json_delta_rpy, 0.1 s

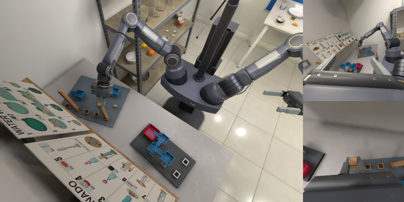R 587 -376 190, 63 20 -75, 29 -96 -1, 20. L 233 349 475, 44 -89 -7, -84 -39 -39, 110. Base. Camera 813 100 1021, -45 -26 -86, -56 83 4

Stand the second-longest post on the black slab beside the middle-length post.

{"right": {"position": {"x": 1.6, "y": 9.5, "z": 5.1}, "grip": 0.00}}
